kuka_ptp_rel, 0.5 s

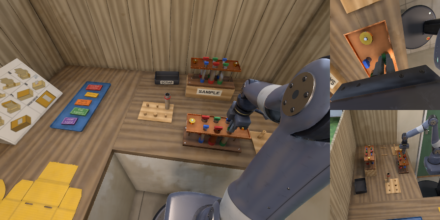R joints 11 22 99 0 59 -102, 437 -70 159, 0 0 -100, -100 -3 0, 9. Torso joints 518. Base. Camera 18 166 702, 66 11 -74, 17 -99 0

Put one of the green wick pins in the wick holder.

PTP_REL {A1 -0.22, A2 -4.61, A3 -4.72, A4 -0.55, A5 9.25, A6 0.44}
GRIP(6.6)
